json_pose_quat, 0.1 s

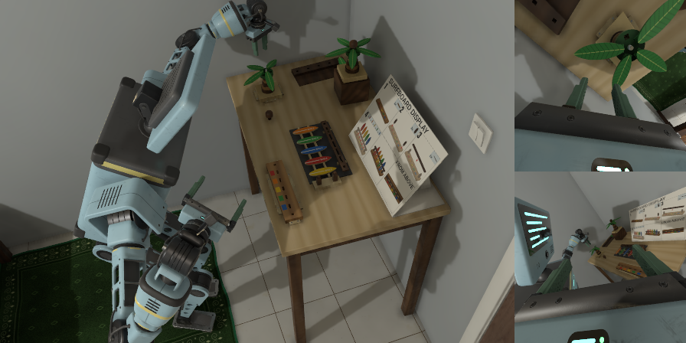R 360 -279 436, 33 94 -7, 86 -33 -39, 110. L 366 719 179, -3 1 -100, -64 -77 1, 44. Base. Camera 603 -1047 1379, -12 66 -74, 99 7 -10
{"right": {"position": [0.360, -0.279, 0.436], "rotation": [0.499, -0.668, -0.297, -0.466], "gripper": 0.110}, "left": {"position": [0.366, 0.719, 0.179], "rotation": [0.001, 0.940, -0.341, -0.013], "gripper": 0.044}, "base": [0.000, 0.000, 0.000]}

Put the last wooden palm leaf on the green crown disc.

{"right": {"position": [0.361, -0.278, 0.436], "rotation": [0.499, -0.669, -0.296, -0.464]}, "left": {"position": [0.367, 0.720, 0.178]}, "base": [0.011, 0.025, -0.034]}
